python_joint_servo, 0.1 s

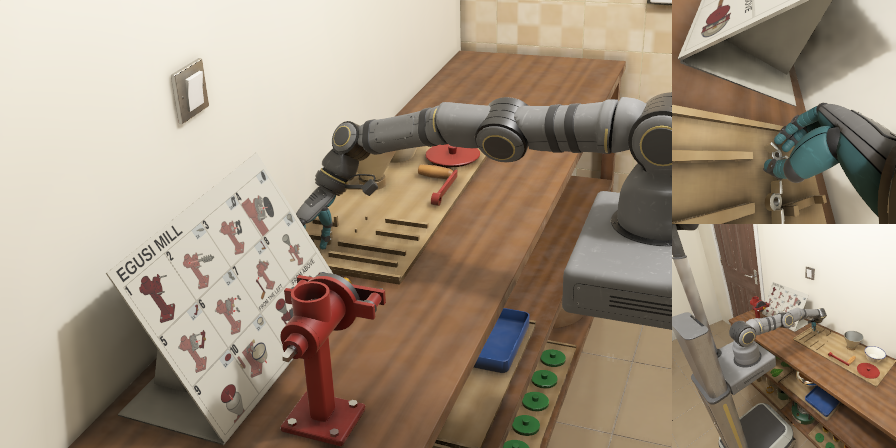R joints 2 90 -21 20 60 58 -78, 679 32 27, 0 0 -100, 63 78 0, 22, tips 13 22 105, 18 57 105, 3 57 105. Torso joints 592. Base. Camera -59 1409 909, 39 -79 -47, -91 -41 -8
arm.servo_j([0.036, 1.563, -0.362, 0.356, 1.053, 1.012, -1.357])
arm.gripper.move(0.022)
arm.move_thumb(0.013, 0.022, 0.105)
arm.move_index(0.018, 0.057, 0.105)
arm.move_middle(0.003, 0.057, 0.105)
torso.move(0.592)
base.move(0.000, 0.000, 0.000)

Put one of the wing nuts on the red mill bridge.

arm.servo_j([0.045, 1.535, -0.307, 0.378, 0.995, 1.016, -1.363])
arm.move_middle(0.003, 0.056, 0.105)
torso.move(0.583)
base.move(0.000, 0.000, -0.001)
